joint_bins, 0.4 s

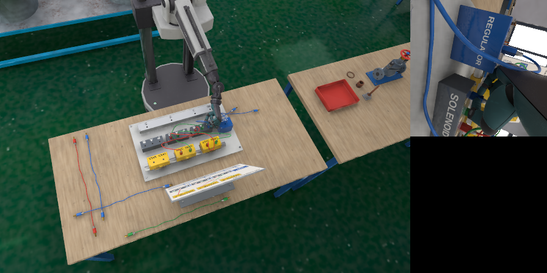R joints -8 67 87 -82 -32 22, 732 -38 875, 34 -82 -47, 92 40 -4, 0, tips 20 36 105, 19 58 105, 7 32 69, -8 29 64, -17 30 57. Torso joints 708. Base. Camera 1376 -435 2276, -38 23 -90, 35 93 9

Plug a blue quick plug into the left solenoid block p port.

128 128 128 128 128 128 2 128 114 138 125 144 140 128 128 128 129 128 129 128 128 128 128 128 128 128
